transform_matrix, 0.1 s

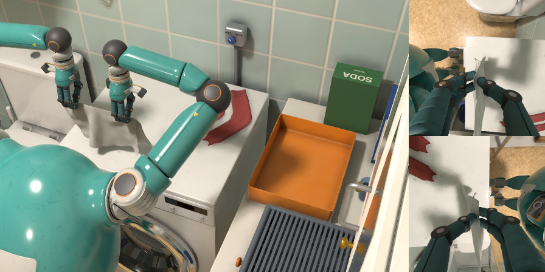R 355 -58 1061, -4 -1 -100, -100 0 4, 0, tips 0 -9 145, 12 6 146, -12 8 147. L 352 127 1060, -4 0 -100, 100 0 -4, 0, tips 0 8 145, 12 -8 146, -12 -7 147. Base. Camera -609 -747 2181, 63 28 -72, 38 -92 -3
right matrix: 0.001 -0.999 -0.041 0.355 -1.000 0.000 -0.007 -0.058 0.007 0.041 -0.999 1.061; gripper: 0.000; thumb: 0.000 -0.009 0.145; index: 0.012 0.006 0.146; middle: -0.012 0.008 0.147
left matrix: 0.001 0.999 -0.044 0.352 1.000 0.000 0.001 0.127 0.001 -0.044 -0.999 1.060; gripper: 0.000; thumb: 0.000 0.008 0.145; index: 0.012 -0.008 0.146; middle: -0.012 -0.007 0.147
base: 0.000 0.000 0.000

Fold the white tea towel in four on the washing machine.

right matrix: 0.006 -0.996 -0.093 0.304 -1.000 -0.005 -0.005 -0.057 0.005 0.093 -0.996 1.056; thumb: 0.000 0.021 0.126; index: 0.012 -0.016 0.134; middle: -0.012 -0.017 0.134
left matrix: 0.002 0.996 -0.086 0.302 1.000 -0.002 0.007 0.129 0.007 -0.086 -0.996 1.055; thumb: 0.000 -0.022 0.126; index: 0.012 0.016 0.133; middle: -0.012 0.018 0.133
